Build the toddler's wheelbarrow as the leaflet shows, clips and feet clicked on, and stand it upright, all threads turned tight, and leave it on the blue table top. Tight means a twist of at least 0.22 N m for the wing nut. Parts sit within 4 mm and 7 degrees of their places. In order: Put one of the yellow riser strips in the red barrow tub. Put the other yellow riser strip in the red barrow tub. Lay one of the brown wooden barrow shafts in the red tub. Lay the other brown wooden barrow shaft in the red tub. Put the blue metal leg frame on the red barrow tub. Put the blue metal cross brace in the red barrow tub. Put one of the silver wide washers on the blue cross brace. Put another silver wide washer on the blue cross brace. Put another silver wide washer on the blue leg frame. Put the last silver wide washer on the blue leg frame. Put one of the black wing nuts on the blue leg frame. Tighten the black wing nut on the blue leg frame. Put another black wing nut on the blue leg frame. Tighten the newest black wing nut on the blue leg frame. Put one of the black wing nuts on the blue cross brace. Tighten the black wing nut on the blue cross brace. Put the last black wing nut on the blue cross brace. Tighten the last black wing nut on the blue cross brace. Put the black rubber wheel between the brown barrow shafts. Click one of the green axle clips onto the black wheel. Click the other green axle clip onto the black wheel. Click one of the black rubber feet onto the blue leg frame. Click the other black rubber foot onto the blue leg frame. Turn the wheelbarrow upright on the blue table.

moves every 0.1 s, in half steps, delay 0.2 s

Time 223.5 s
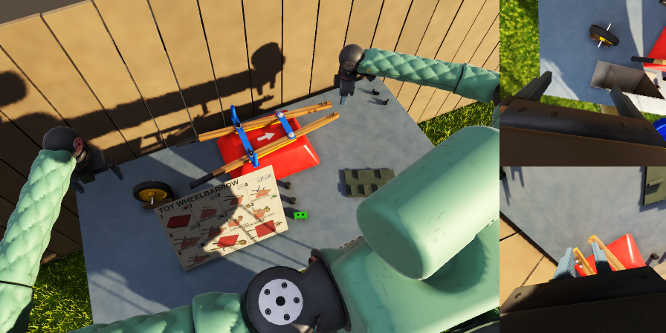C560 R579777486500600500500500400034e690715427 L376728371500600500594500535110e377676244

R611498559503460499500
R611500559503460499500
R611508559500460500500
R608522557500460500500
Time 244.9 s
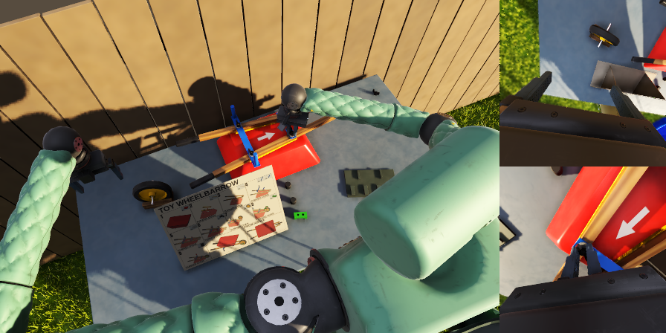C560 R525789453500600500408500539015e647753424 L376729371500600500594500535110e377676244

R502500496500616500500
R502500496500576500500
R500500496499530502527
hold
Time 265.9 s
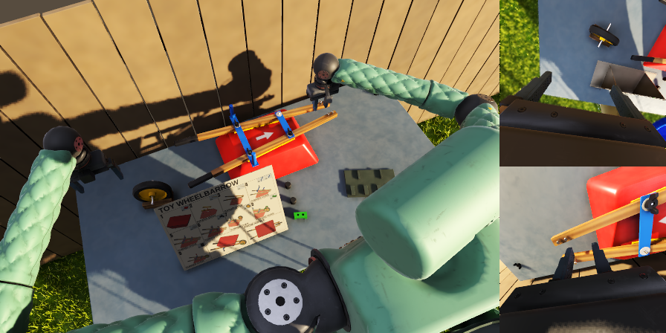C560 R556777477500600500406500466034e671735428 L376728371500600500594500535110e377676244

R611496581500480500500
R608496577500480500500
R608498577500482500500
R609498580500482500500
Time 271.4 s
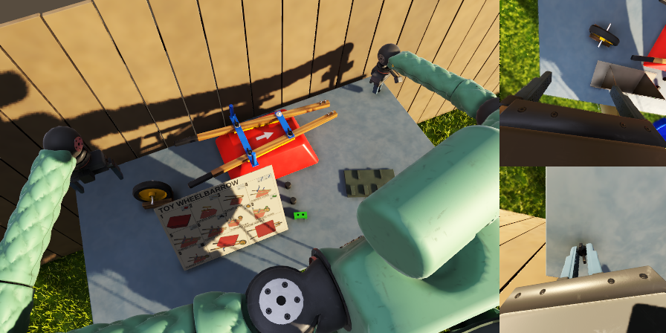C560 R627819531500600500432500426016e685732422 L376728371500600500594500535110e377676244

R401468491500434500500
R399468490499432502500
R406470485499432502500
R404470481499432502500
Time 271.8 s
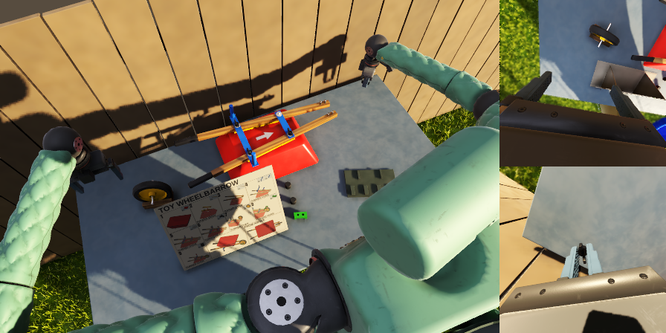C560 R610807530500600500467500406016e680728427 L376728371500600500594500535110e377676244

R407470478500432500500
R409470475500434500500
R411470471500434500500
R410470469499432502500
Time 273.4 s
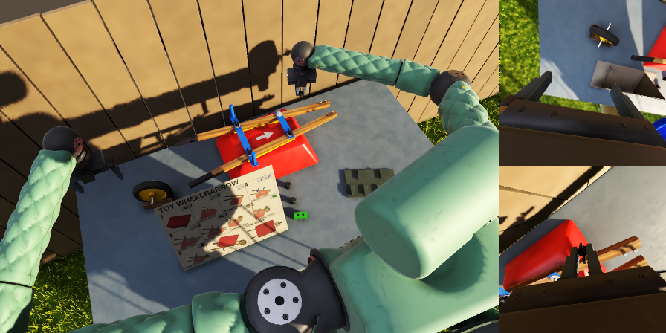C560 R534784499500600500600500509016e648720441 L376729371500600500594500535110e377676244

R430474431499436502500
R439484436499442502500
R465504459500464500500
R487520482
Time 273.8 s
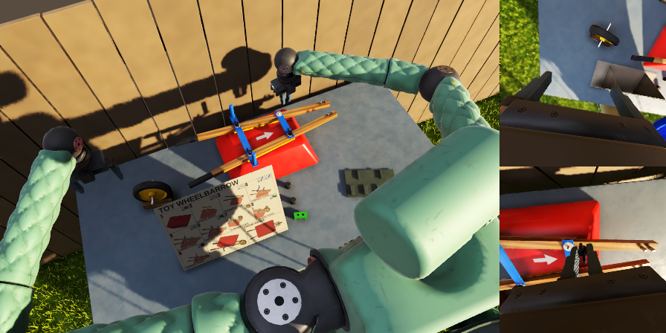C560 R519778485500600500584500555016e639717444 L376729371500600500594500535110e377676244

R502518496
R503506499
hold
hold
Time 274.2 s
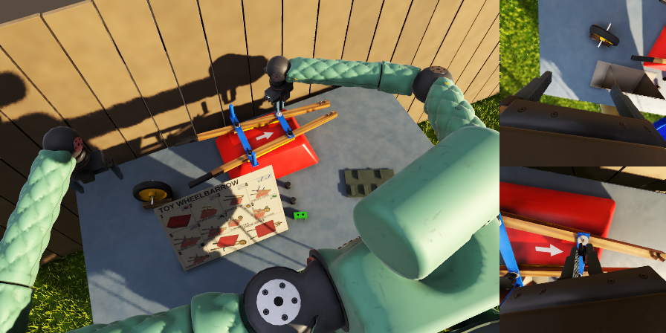C560 R513781479500600500574500567016e636718444 L376729371500600500594500535110e377676244

R503496499500498500500
hold
R503498499
R503500499
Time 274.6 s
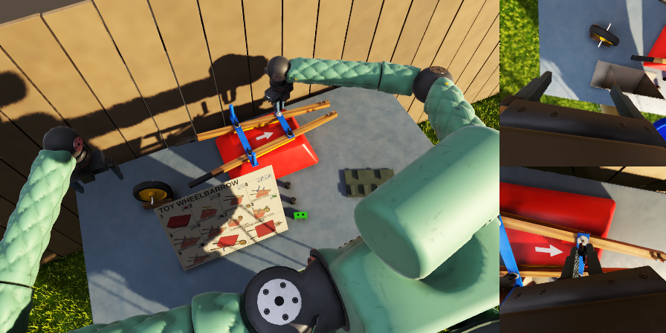C560 R513781479500600500574500568016e635718444 L376728371500600500594500535110e377676244

R502506501
R502514501
R502522501
R503524499500498500500
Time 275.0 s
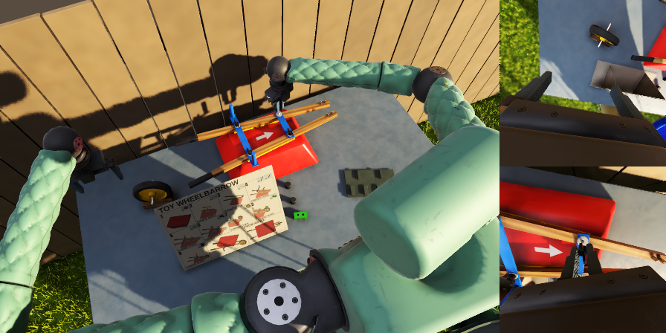C560 R513782480500600500573500568016e635719444 L376729371500600500594500535110e377676244

R501518498502480501500
R501510498502460501500
R503506499500452500500
R503504499500454500500
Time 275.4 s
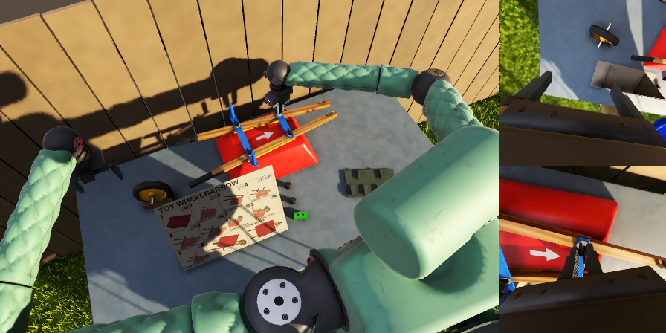C560 R513787480500600500569500572016e635720443 L376729371500600500594500535110e377676244

R503504499500472500500
R503502499500490500500
R503502499
R503500499500506500500
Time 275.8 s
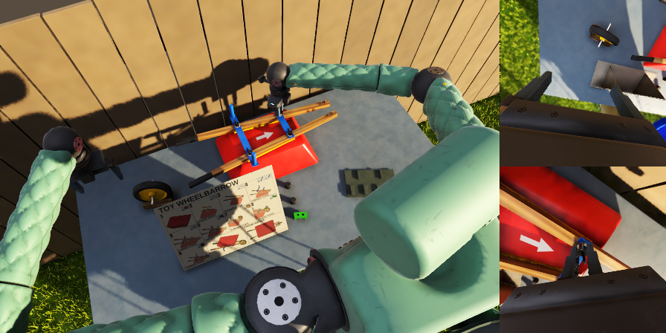C560 R513789480500600500545500589016e634719444 L376728371500600500594500535110e377676244

R503500499500544500500e483522493
R503500499500588500500
R503500499500612500500
R503500499500616500500
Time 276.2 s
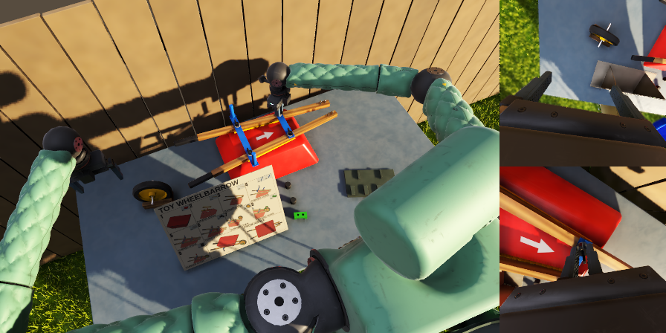C560 R513789480500600500555500584016e634720443 L376729371500600500594500535110e377676244

R503500499500616500500
R503500499500620500500e482540486
R503500499500620500500
R503502499500620500500
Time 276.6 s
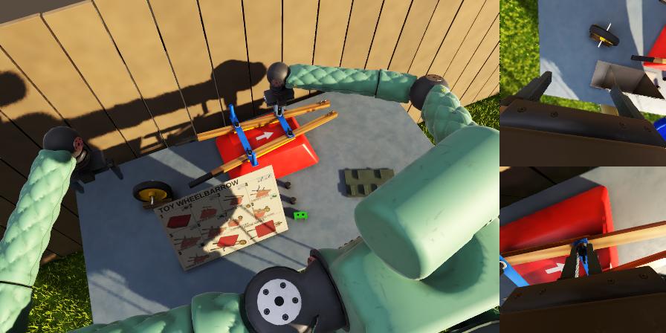C560 R513789480500600500598500517016e634725441 L376729371500600500594500535110e377676244

R503502499500618500500
R501502498500620500500
R501502498500620500500e479542480
R501502498500622500500
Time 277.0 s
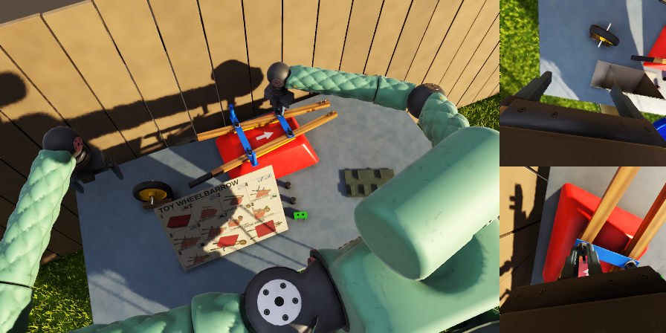C560 R514789480500600500578500437016e634732438 L376728371500600500594500535110e377676244

R501502498500620500500
R501502498500620500500e475544478
R501502498500620500500
R501502498500618500500
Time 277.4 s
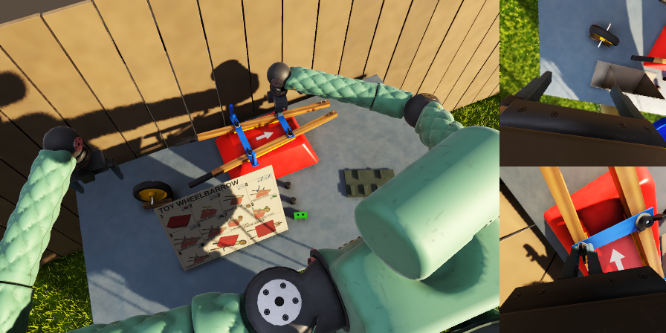C560 R514789480500600500503500400016e632740434 L376728371500600500594500535110e377676244

R501502498502622501500e469546473
R501502498502624501500
R501502498500624500500
R501502498500624500500e460550465
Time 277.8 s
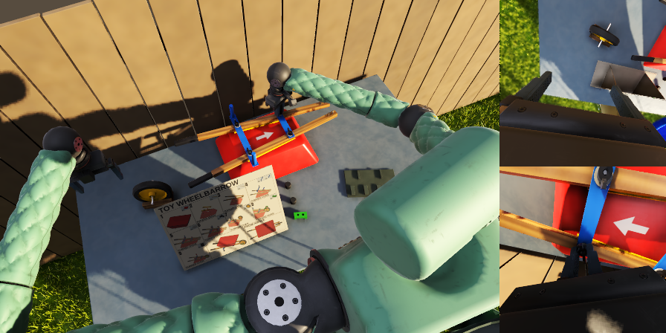C560 R514789480500600500426500433016e629749429 L376728371500600500594500535110e377676244

R501502498500624500500
R501502498500624500500
R501502498500624500500e451548461
R501502498500624500500
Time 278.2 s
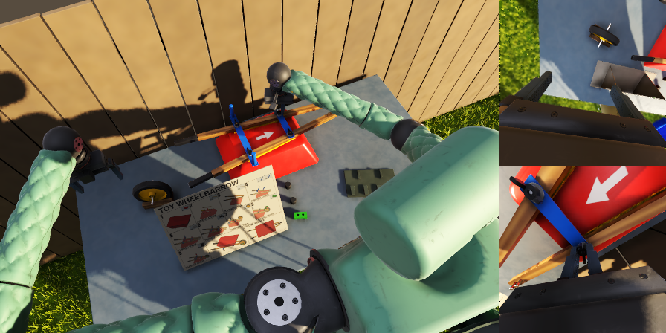C560 R513789480500600500401500516016e624759422 L376729371500600500594500535110e376676244

R501502498500624500500
R501502498501624503500e439544452
R501502498501614503500
R501502498499570502500
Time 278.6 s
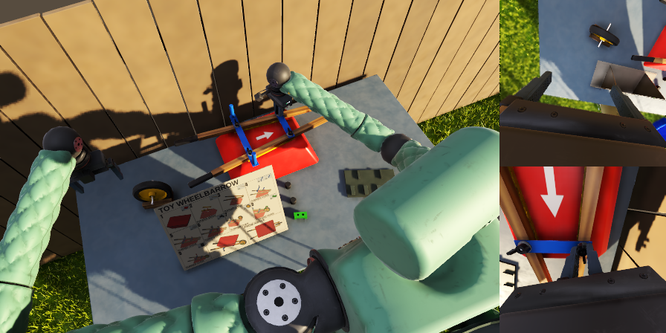C560 R513789480501600500450500587016e616769414 L376728371500600500594500535110e376676244

hold
hold
R502502496500502500526
hold
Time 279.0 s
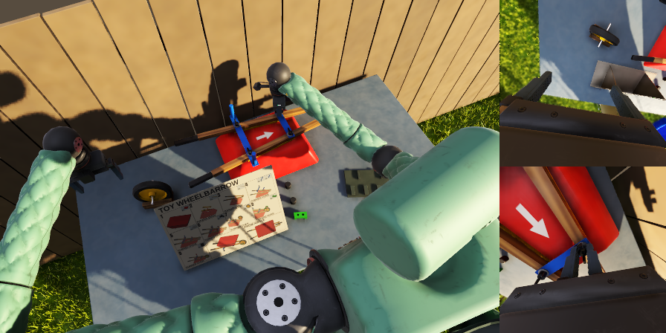C560 R513789480500600500502500600016e609774408 L376728371500600500594500535110e376676244

R502502496499500502500
hold
hold
R503488499500472500500
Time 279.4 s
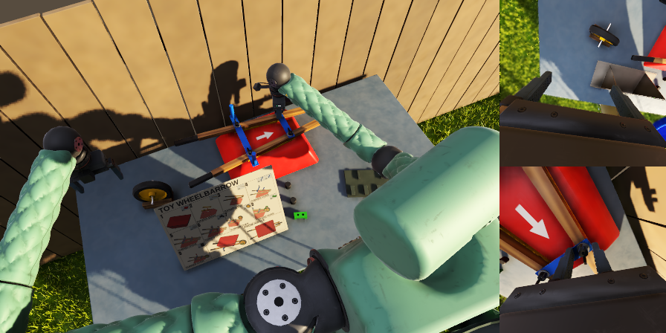C560 R513790480500600500502500600042e609775407 L376729371500600500594500535110e376676244

R503476499500426500500
R502468501500396500500e551428574
R504468500500388500500e565402591
R506474501499388502500e551410574
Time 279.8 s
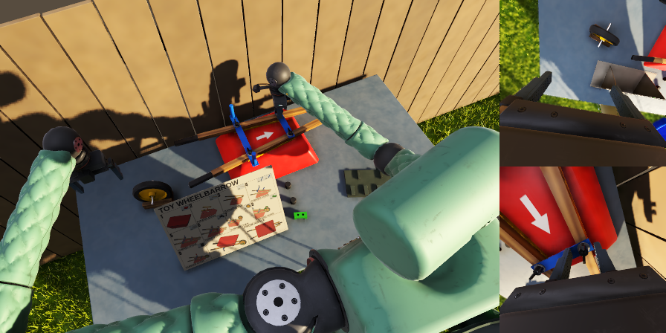C560 R513788480500600500478500598042e612772411 L376728371500600500594500535110e377676244

R505486498499388502500e527436548
R502496496499386502500e515452535
R501496498500388500500
R503496499500386500500
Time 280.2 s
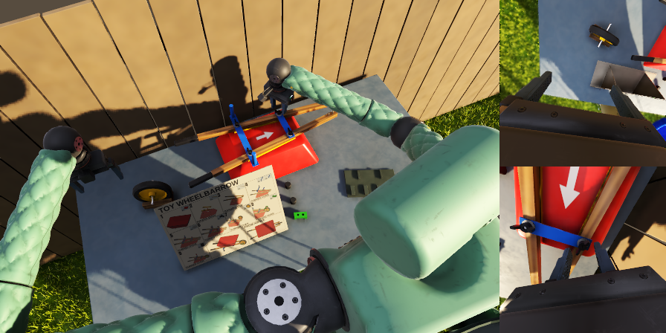C560 R513784480500600500413500550042e625755425 L376728372500600500594500535110e377676244

R504496500500382500500
R503496499497384501500e502462522
R503496499497384501500
R503496499499386502500
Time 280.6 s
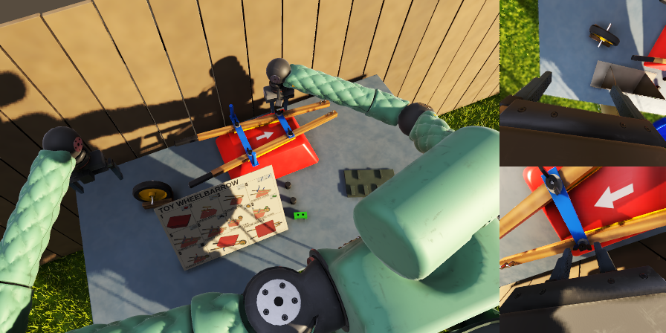C560 R513784480501600501405501469042e630745432 L376729371500600500594500535110e377676244

R503496499502386501500
R501496498500384500500
R502498496500386500500e493472514
R503498499499386502500
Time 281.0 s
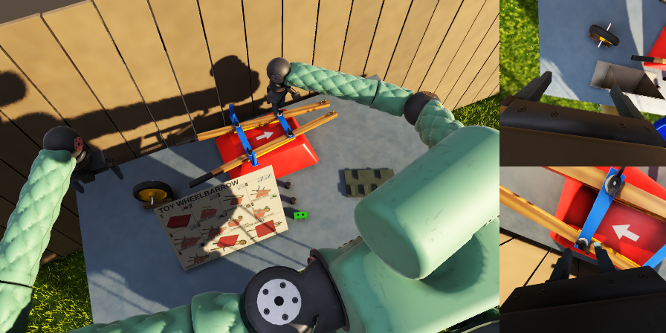C560 R513783480500600500460500408042e633737436 L376728371500600500594500535110e377676244

R503496499499386502500
R503494499500386500500
R503496499500386500500
R503498499500386500500
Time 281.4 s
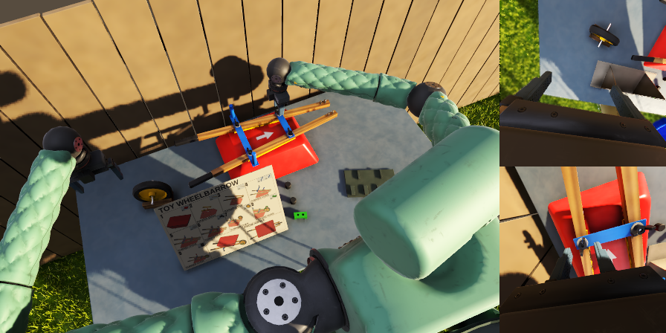C560 R513784480500600500542500409042e634730439 L376729371500600500594500535110e377676244

R503496499500386500500e488480510
R504496497500384500500
R503496499500386500500
R501498498500386500500
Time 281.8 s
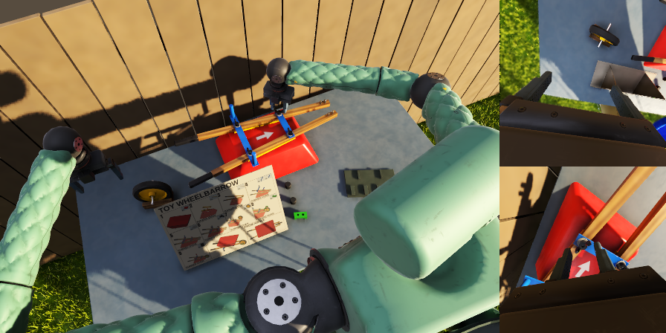C560 R513784480500600500596500471042e635723442 L376729371500600500594500535110e377676244

R501498498500386500500
R503496499500386500500
R503496499500386500500
R504496497500408500500
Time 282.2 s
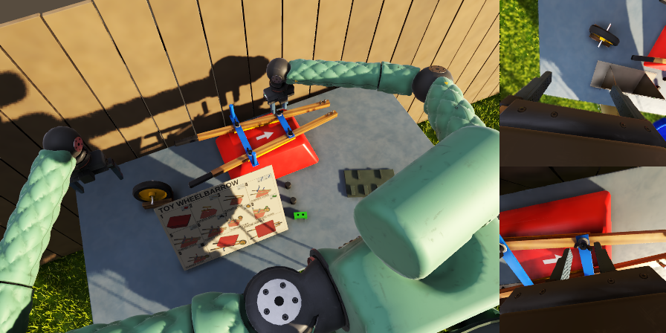C560 R513784480500600500586500552042e635717444 L376728371500600500594500535110e377676244

R503496499500452500500
R503496499
hold
hold
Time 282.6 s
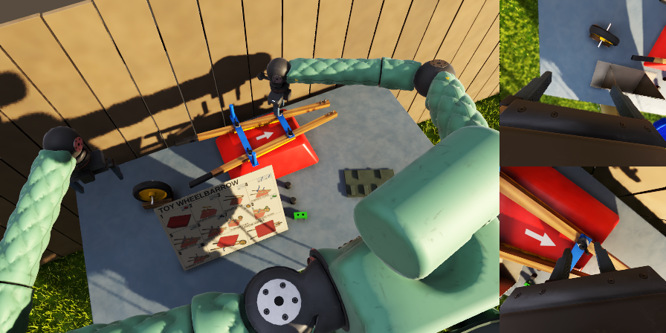C560 R513783480500600500540500592042e635713445 L376729371500600500594500535110e377676244

R503514499
R503530499500500500494
R504528497
R503510499500500500460
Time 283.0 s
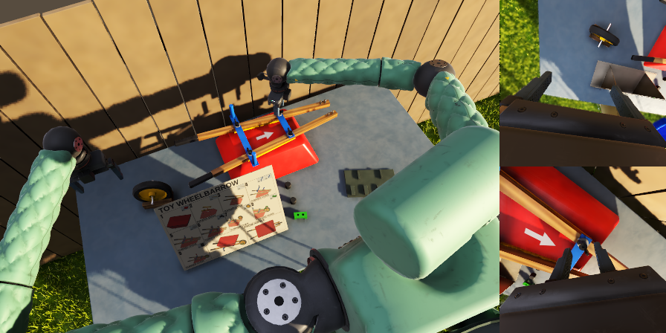C560 R513785480500600500540500592042e635714445 L376728371500600500594500535110e377676244

R503500499500500500464
hold
hold
R501498498500508500500e484514496
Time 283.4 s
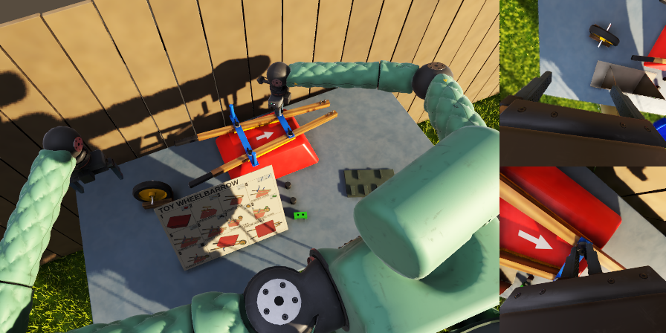C560 R514789480500600500540500592015e635715445 L376729371500600500594500535110e377676244

R501498498500546500500
R501498498500588500500
R501498498500610500500
R501498498499612502500
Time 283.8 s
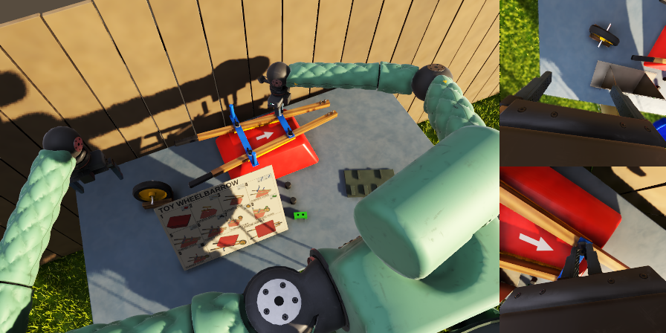C560 R514789480501600500551500586015e635717444 L376728371500600500594500535110e377676244

R501498498502614501500
R501498498500618500500
R501498498499620502500e484538487
R501498498502618501500
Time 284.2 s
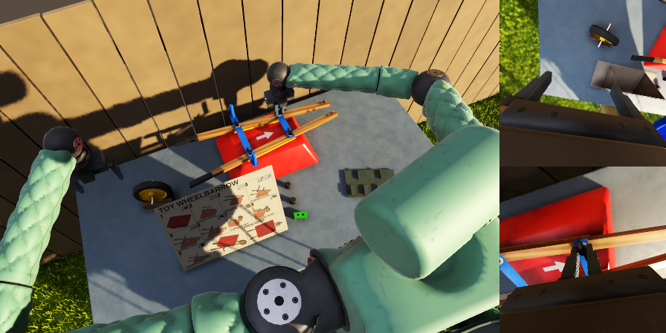C560 R514789480501600500597499524015e635721443 L376729371500600500594500535110e377676244

R501498498502618501500
R501498498501618503500
R501498498499620502500e482542484
R501498498499618502500
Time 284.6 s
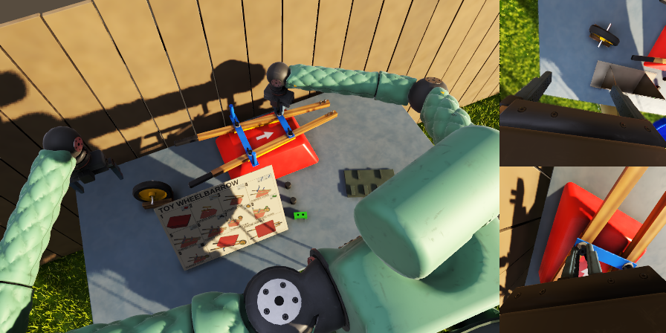C560 R514789480501600500582500442015e634728440 L376728371500600500594500535110e377676244

R501498498502620501500
R501498498502618501500
R501498498501618503500e477542479
R501498498501618503500
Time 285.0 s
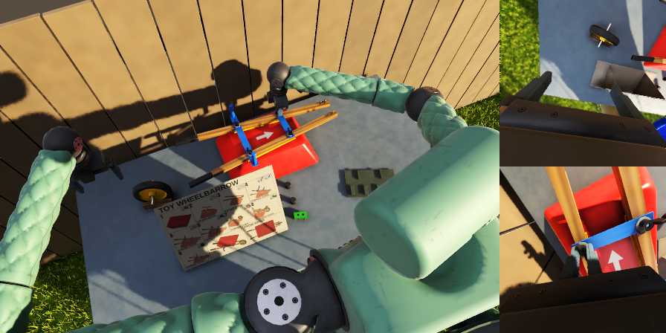C560 R514789480501600500509500400015e633735437 L376728371500600500594500535110e377676244

R501498498500618500500
R501498498500616500500
R501498498500618500500e470546475
R501498498502622501500
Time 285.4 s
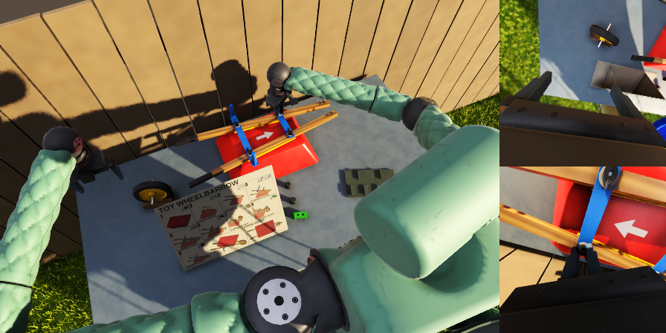C560 R514789480500600500431500428015e631743433 L376729371500600500594500535110e377676244

R502498496502622501500
R502498496500622500500e462546469
R502498496499622502500
R501498498499624502500
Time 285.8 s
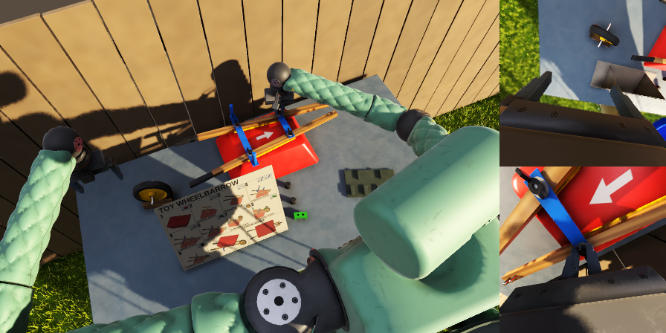C560 R514789480500600500400500507015e628752427 L376729371500600500594500535110e377676244

R501498498499624502500e451548461
R499498497500624500500
R500498496500618500500
R500498496499578502500
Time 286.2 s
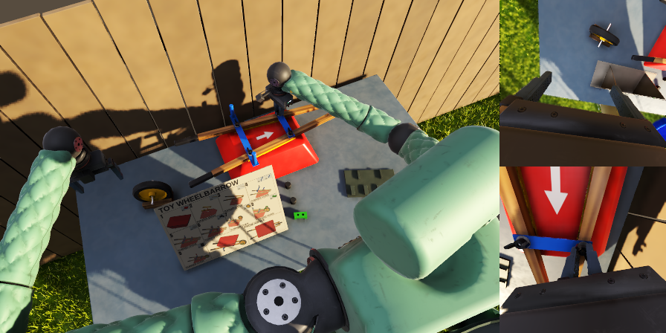C560 R514789480500600500443500582015e622762420 L376728371500600500594500535110e377676244

R500498496499534502527e485502499
Re500486513
hold
Re497488510
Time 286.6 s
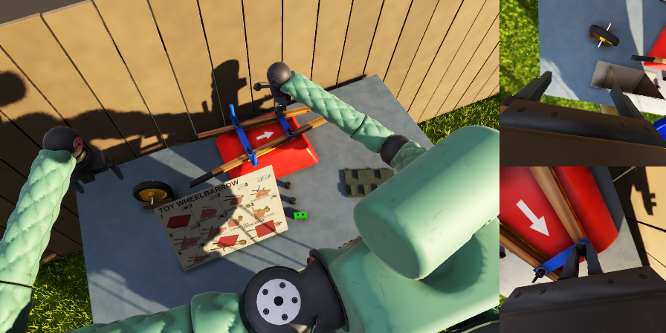C560 R514789480501600500497500600015e617768415 L376729371500600500594500535110e377676244

hold
hold
hold
hold
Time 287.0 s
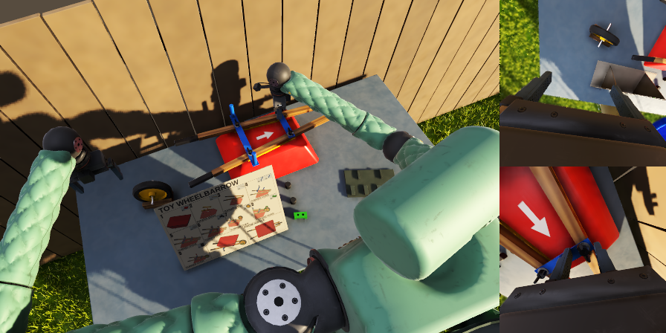C560 R513789480500600500497500600042e619766417 L376729371500600500594500535110e377676244

hold
R503486499502450501500
R503476499502400501500
R504470502500380500500
R503474499500378500500e513446543
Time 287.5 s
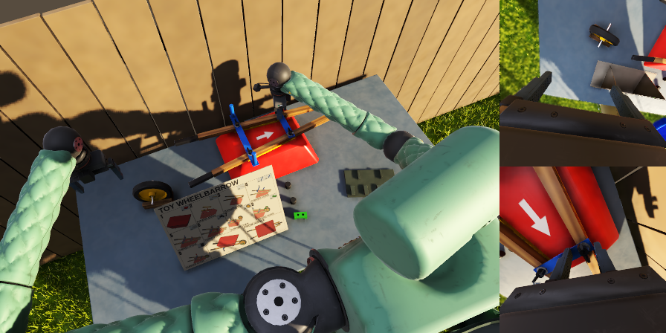C560 R513789479500600500485500599042e620764418 L376729371500600500594500535110e377676244

R503482499500380500500e511452535
R504492497500378500500e510452532
R503494499500380500500e508452531
R503496499499380502500
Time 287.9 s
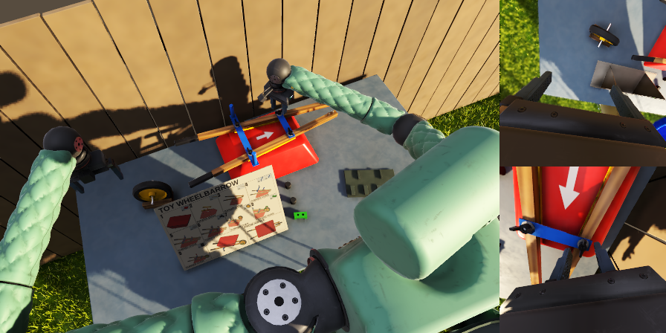C560 R513784480500600501413500550042e626753427 L376729371500600500594500535110e376676244

R501496498499378502500
R503496499500382500500
R503496499500384500500
R503496499500386500500e493468517
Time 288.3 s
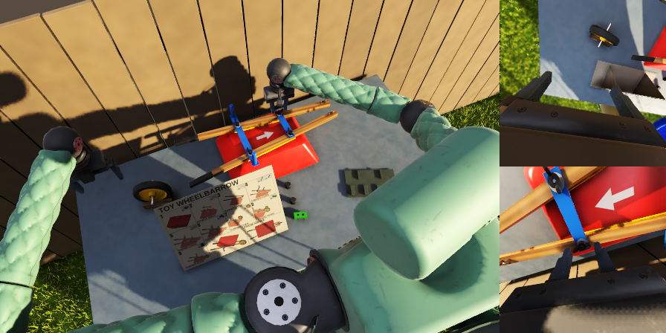C560 R513784480500600500406500465042e631743433 L376728371500600500594500535110e377676244

R504498497500382500500
R502496496499384502500
R503496499500382500500
R502496501500384500500
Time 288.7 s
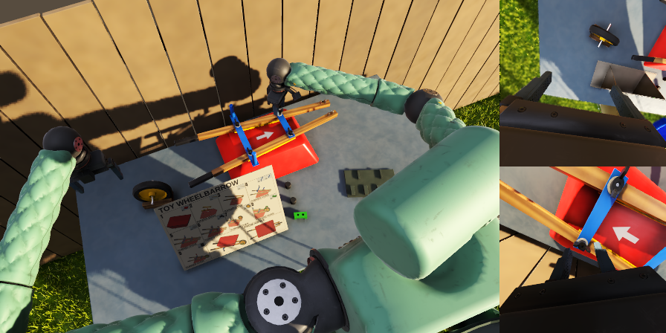C560 R513784480500600501464501407042e633735437 L376728371500600500594500535110e377676244

R503498499498386499500
R503496499500382500500e487476511
R504496497500384500500
R504498497499384502500
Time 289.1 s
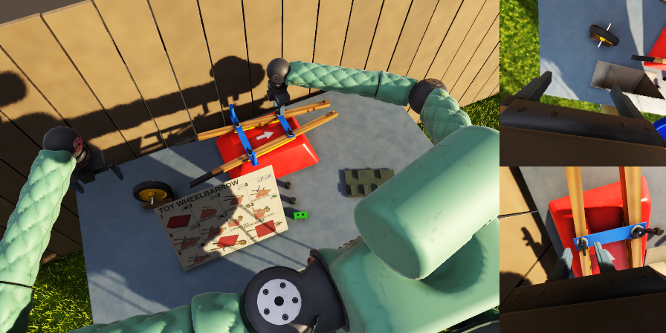C560 R513784480500600500547500411042e634727440 L376729371500600500594500535110e377676244

R503496499500382500500
R503496499500382500500
R501496498500382500500
R501496498500384500500
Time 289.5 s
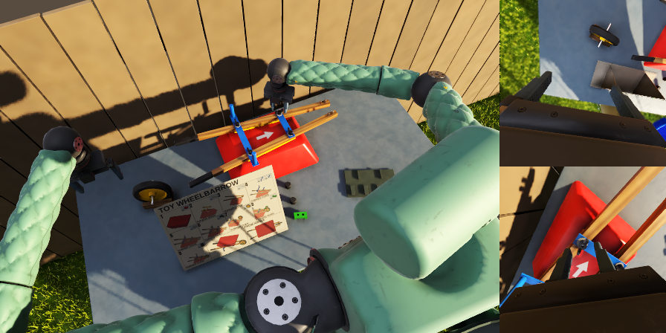C560 R514784480500600500597500476042e635721443 L376728371500600500594500535110e377676244

R501496498500384500500
R503496499500384500500e484488505
R503498499500396500500
R503498499500438500500
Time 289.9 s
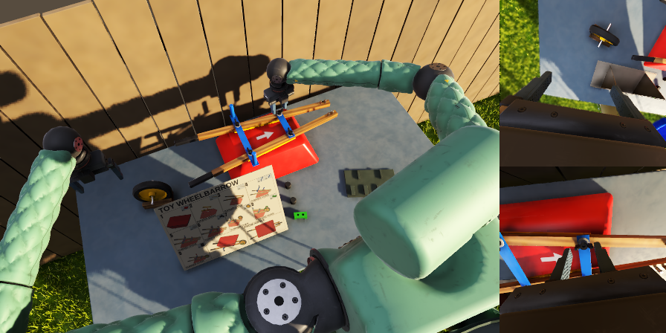C560 R513784480500600500581500558042e635715445 L376729371500600500594500535110e377676244

R503496499500476500500
hold
hold
R504514497
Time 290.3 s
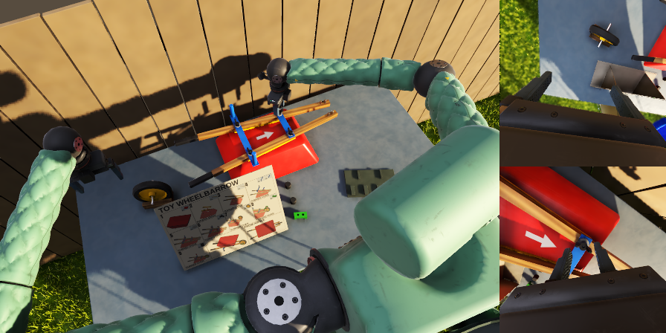C560 R513784480500600500544500590042e635713445 L376729371500600500594500535110e377676244

R505530498500502500494
R504528500
R502512501500500500460
R501502498500500500464
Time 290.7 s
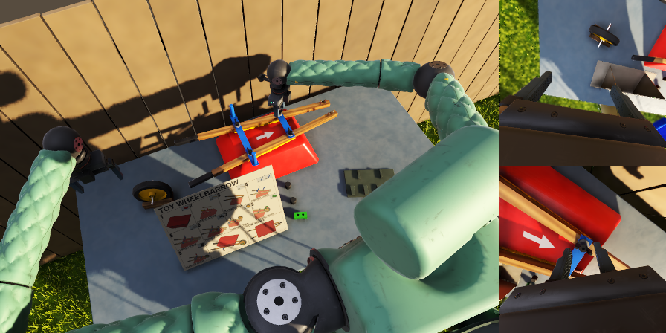C560 R514787480500600500544500590042e635715445 L376729371500600500594500535110e377676244

hold
hold
R501498498502506501500
R501498498502544501500
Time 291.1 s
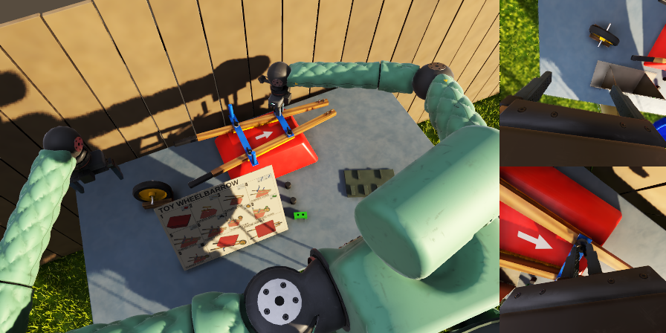C560 R514789480500600500544500590015e635715445 L376728371500600500594500535110e377676244

R501498498500586500500
R501498498500610500500
R502498501500612500500
R504498502500614500500
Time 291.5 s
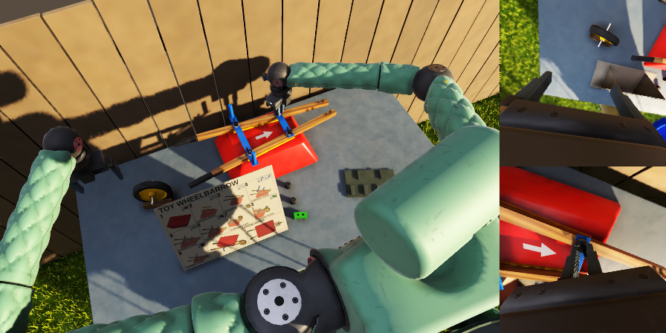C560 R514789480500600500569500572015e635717444 L376729371500600500594500535110e377676244

R505500503501612498500
R505500503501616498500e483536489
R508500502501618498500
R509500500501618498500
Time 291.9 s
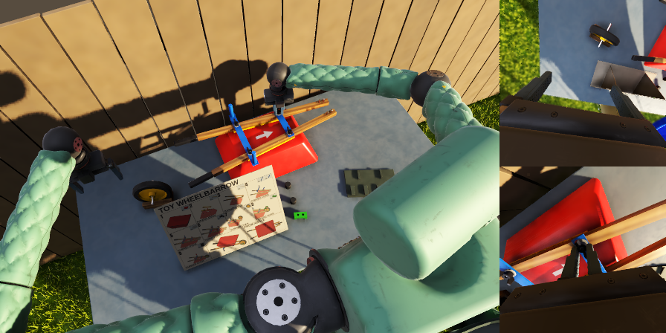C560 R513789479499600500600501500015e635722442 L376729371500600500594500535110e377676244

R509500500501620498500
R507500499498618499500
R505500498498620499500
R506500497498622499500e478542482
